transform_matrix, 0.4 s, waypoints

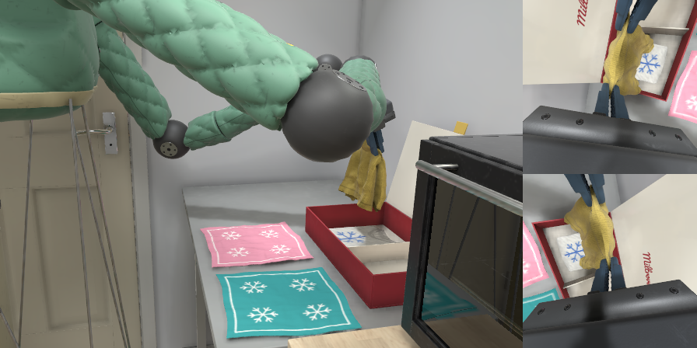R 828 -73 265, 42 19 -88, 91 -8 42, 6. L 838 33 265, 37 -30 -88, -91 9 -41, 6. Base. Camera 199 -1071 506, 30 92 -26, 95 -31 1
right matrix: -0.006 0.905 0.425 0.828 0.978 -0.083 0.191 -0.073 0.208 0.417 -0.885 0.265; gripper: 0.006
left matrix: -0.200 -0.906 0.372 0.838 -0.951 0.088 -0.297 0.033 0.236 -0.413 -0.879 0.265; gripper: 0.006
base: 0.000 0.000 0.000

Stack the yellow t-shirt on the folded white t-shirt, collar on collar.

right matrix: -0.011 0.897 0.443 0.864 0.979 -0.081 0.188 -0.110 0.204 0.436 -0.877 0.261; gripper: 0.005
left matrix: -0.201 -0.899 0.390 0.875 -0.952 0.086 -0.293 -0.004 0.230 -0.431 -0.873 0.261; gripper: 0.005
